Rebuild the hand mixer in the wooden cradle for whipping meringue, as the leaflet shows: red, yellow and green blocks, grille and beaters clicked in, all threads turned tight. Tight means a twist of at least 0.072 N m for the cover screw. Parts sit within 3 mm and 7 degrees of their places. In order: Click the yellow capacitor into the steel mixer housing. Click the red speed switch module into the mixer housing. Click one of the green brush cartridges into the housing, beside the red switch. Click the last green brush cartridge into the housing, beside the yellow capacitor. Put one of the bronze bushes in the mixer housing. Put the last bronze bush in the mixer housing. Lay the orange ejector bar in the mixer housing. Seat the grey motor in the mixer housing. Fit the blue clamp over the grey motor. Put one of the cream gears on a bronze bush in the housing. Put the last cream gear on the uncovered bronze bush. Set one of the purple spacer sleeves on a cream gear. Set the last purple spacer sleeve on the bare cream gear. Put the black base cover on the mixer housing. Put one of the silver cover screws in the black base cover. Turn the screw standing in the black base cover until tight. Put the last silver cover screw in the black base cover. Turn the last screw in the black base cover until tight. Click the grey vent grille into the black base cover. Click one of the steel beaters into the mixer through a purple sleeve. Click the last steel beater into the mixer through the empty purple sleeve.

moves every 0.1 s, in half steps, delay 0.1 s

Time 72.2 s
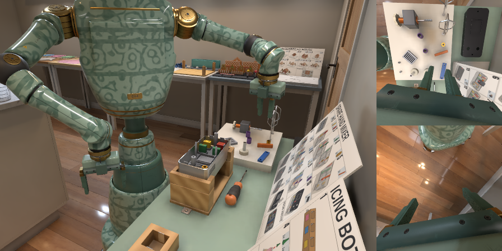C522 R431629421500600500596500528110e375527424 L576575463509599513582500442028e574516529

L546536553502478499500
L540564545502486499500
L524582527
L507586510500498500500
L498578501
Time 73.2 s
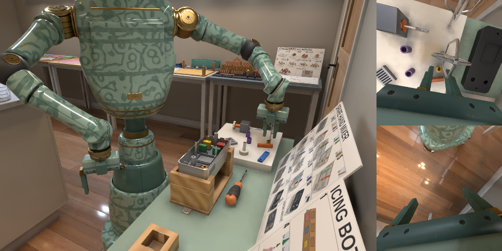C522 R431629421500600500596500528110e375527424 L586603474507598516589500455028e571524532

hold
hold
hold
L498500501
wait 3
L501512502
L502524503
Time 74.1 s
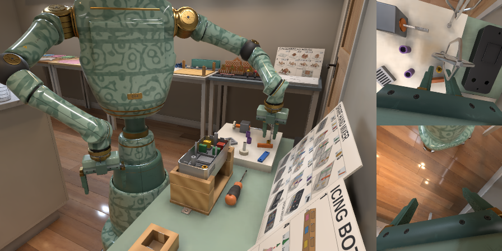C522 R431629421500600500596500528110e375527424 L586604474508598515589500455028e571524532

L500526503
L500520503
L498512501
L498504501
hold
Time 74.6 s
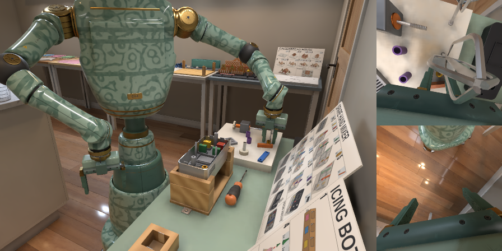C522 R431629421500600500596500528110e375527424 L586609474508598516589500455028e570527531

hold
L500498500500500500479
hold
hold
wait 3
L500480500
